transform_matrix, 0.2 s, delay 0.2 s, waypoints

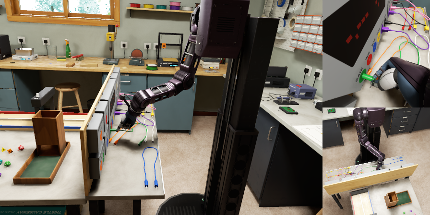R 461 -5 77, 58 41 -70, 0 -86 -50, 0, tips 11 34 104, 13 47 106, 6 38 53, -9 35 47, -18 35 43. Base. Camera 357 1012 611, -9 -92 -38, -100 7 6
matrix: 0.813 0.002 0.582 0.461 -0.292 -0.864 0.411 -0.005 0.504 -0.504 -0.702 0.077; gripper: 0.000; thumb: 0.011 0.034 0.104; index: 0.013 0.047 0.106; middle: 0.006 0.038 0.053; ring: -0.009 0.035 0.047; little: -0.018 0.035 0.043
base: 0.000 0.000 0.000

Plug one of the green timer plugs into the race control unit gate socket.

matrix: 0.809 0.019 0.587 0.463 -0.283 -0.864 0.417 -0.006 0.515 -0.504 -0.694 0.078; thumb: 0.015 0.050 0.098; index: 0.016 0.031 0.099; middle: 0.005 0.038 0.053; ring: -0.008 0.034 0.048
